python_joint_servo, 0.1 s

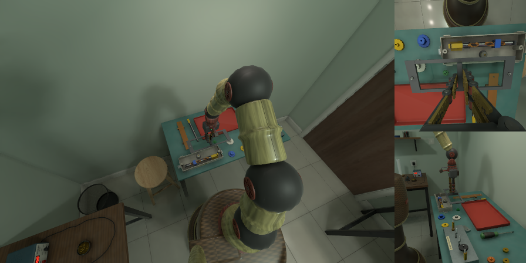R joints -2 19 37 95 0 29 -10, 548 23 876, -1 0 -100, -21 98 0, 13. Torso joints 266. Base. Camera 50 182 1745, 55 -8 -83, -15 -99 0
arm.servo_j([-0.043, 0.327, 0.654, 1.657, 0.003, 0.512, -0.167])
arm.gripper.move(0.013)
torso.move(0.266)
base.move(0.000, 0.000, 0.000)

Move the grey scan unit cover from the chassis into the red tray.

arm.servo_j([0.019, 0.413, 0.621, 1.553, -0.010, 0.553, -0.218])
arm.gripper.move(0.008)
